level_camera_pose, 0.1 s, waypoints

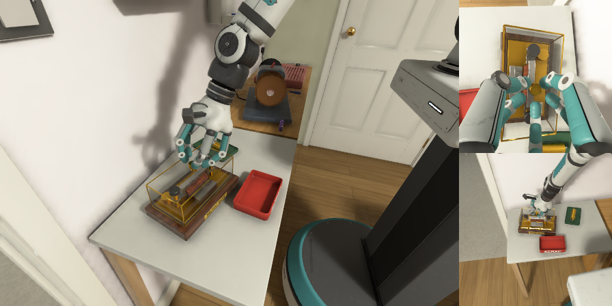R -75 310 405, -37 91 -19, -18 13 97, 32, tips 0 -24 146, 22 -7 147, 14 20 146, -14 20 146, -23 -7 147. Camera 443, 1 59 81, 100 -2 0
R481578351463591481482513597032t500500500i500500500m500500500r500500500l500500500

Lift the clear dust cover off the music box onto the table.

R480581350464591480481513597032t500500501r499501500l500499500
